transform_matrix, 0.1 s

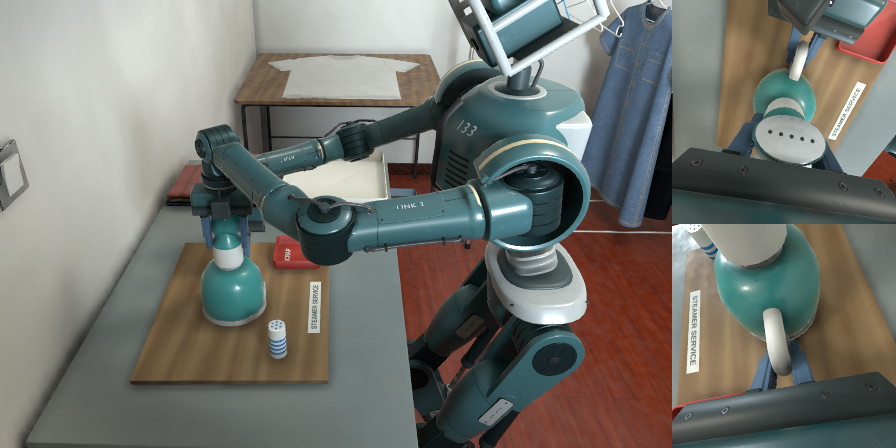R 566 -38 58, -2 62 -79, 100 3 0, 18. L 563 52 176, 1 -1 -100, -100 -9 -1, 57. Base. Camera 324 1004 794, 2 -86 -52, -100 -3 0
right matrix: -0.022 1.000 -0.019 0.566 0.787 0.029 0.616 -0.038 0.617 -0.001 -0.787 0.058; gripper: 0.018
left matrix: 0.087 -0.996 0.013 0.563 -0.996 -0.087 -0.009 0.052 0.010 -0.012 -1.000 0.176; gripper: 0.057
base: 0.000 0.000 0.000

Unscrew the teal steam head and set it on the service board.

right matrix: -0.025 1.000 -0.018 0.566 0.787 0.030 0.616 -0.038 0.616 0.001 -0.788 0.058; gripper: 0.000
left matrix: 0.499 -0.866 0.000 0.563 -0.866 -0.499 -0.014 0.052 0.012 0.007 -1.000 0.177; gripper: 0.047
